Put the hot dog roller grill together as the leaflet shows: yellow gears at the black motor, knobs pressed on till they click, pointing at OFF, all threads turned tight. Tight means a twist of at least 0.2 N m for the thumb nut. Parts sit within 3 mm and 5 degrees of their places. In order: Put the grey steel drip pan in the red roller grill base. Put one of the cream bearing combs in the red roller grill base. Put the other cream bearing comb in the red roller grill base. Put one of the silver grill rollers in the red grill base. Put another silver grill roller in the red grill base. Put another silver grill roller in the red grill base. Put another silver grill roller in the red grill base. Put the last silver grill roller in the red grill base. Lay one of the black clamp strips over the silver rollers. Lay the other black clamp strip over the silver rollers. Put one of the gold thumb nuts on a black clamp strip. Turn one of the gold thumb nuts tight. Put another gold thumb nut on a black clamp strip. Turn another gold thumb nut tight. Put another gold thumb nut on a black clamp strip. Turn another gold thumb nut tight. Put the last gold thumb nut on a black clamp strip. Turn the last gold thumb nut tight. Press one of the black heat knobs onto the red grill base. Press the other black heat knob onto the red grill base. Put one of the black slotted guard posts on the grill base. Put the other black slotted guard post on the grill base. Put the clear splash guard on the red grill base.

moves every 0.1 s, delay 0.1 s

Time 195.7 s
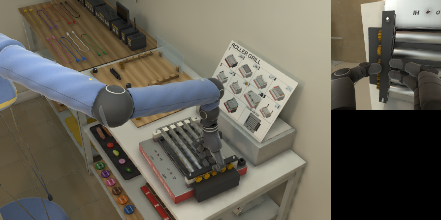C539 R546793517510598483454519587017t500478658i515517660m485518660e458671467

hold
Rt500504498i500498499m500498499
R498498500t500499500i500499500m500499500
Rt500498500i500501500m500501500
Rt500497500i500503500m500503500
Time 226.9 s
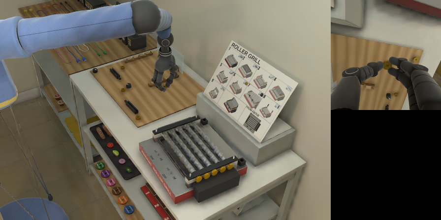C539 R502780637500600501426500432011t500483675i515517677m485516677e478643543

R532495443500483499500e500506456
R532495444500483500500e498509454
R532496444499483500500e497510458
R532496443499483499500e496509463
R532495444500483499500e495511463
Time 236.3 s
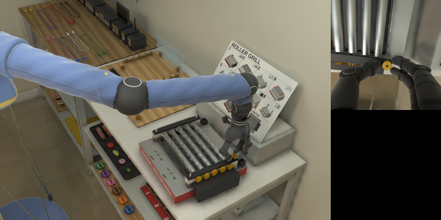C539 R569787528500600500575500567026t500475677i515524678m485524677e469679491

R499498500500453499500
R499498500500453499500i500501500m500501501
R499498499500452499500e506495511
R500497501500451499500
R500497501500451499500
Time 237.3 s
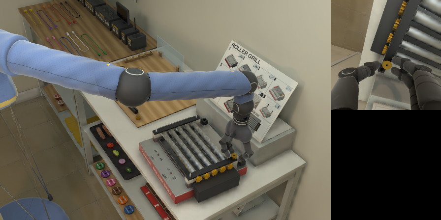C539 R570787529500600500416500554029t500474676i515525678m485525678e471672493

R499496502500450499500
R497498501500451500500
R498498502500451500500
R498498502500450499500
R497497502500450499500e505493510
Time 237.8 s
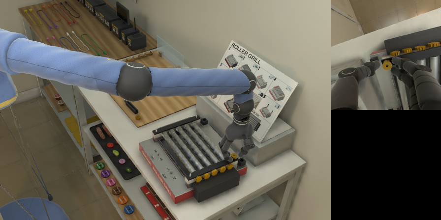C539 R570787529500600500407500464029t500474676i515525678m485525678e471668494

R496498501500450499500
R498497502500449499500
R497498501500448500500
R497498501500448500500
R497497501500448499500
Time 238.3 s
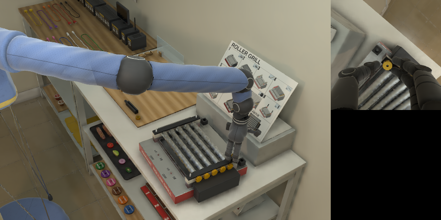C539 R570787530500600500477500403029t500474676i515525678m485525678e472662495

R496498500500448499500
R496497499500453499500e504492512
R497498500500472500500e505496512
hold
hold
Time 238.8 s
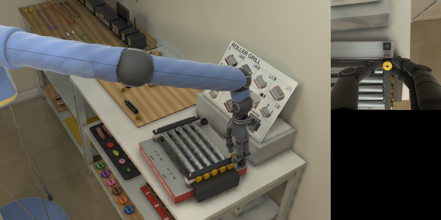C539 R569787530500600500541500409029t500474676i515525678m485525678e472658496

hold
hold
Rm500498500
R497497501498500499500t500505500i500495500m500494500
R498498501497500498500
R498498501m500494499
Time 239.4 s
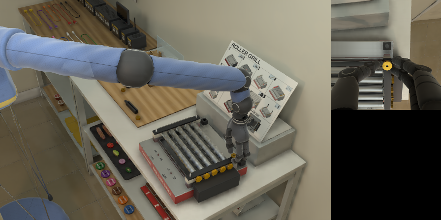C539 R569787530501600499540498408024t500476676i515523678m485522679e472657496

R498498500499501500500t500505500i500495500m500499499
R498498501500504500500t500502500i500499500m500497499
R498498501500511500500t500508497i500494498m500492497
R498498500500527500500t500512494i500490496m500486495
R499498501500543500500t500512495
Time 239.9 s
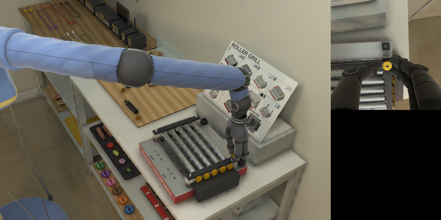C539 R569787530501600497528497404016t500481676i515518678m485520678e472659497

R499498500500551500500t500512495i500490496m500485495
R499498500500553500500t500515494i500488496m500484495
R499497500500553501500t500517493i500487495m500483494
R499497500500552501500t500516493
R499498500500552500500i500488496m500485495
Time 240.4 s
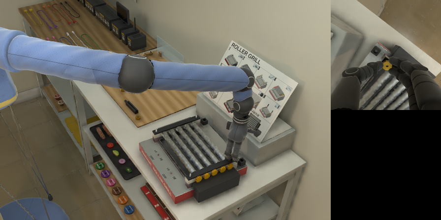C539 R570787529498600498438497422013t500482675i515517677m485518678e473666498

R498498500500553500500t500515494i500489496m500486495
R498498499500552500500e501511509
R498498499500551500500t500513495
R498498500500550500500i500490496m500487495
R497498500500550500500
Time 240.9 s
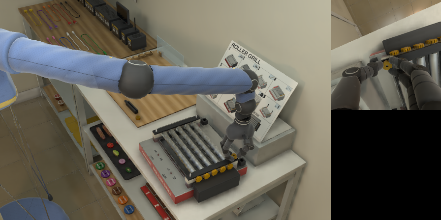C539 R570787529497600500400497499013t500482675i515517677m485518678e472669497

R497498500500550500500t500512495i500491497m500488496
R497498500501549500500
R497498500501548500500
R497498500500547501500
R497498500500548501500m500489496
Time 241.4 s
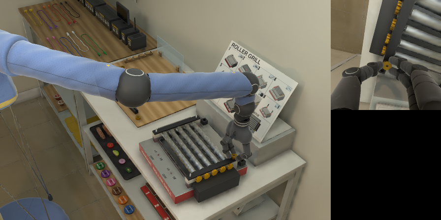C539 R570787528499600502446497584013t500482676i515517677m485517678e470675492

R497498501500548500500i500492497e499507501
R497498501500548500500t500512495
R497498501500548500500
R497498501501548500500
R497498501501547500500
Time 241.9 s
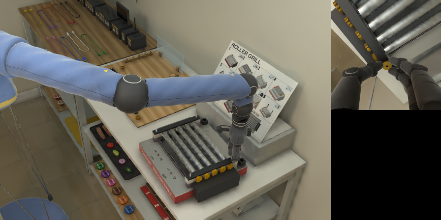C539 R569787528501600502533497594013t500481676i515517677m485517678e468678488

R497498501500547500500
R497498501500548500500e503506506
R498498502500548500500
R498498502500548500500
R498498502501548500500
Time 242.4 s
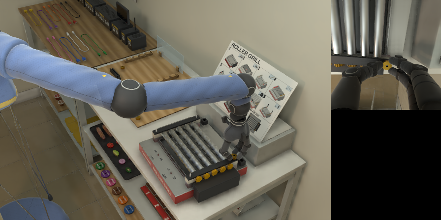C539 R569787529503600500594497533013t500481676i515516677m485517678e467681487

R498498501501548500500
R498498501500548501500
R498499502500549501500e504506515
R498499502500547500500
R498498501500531500500
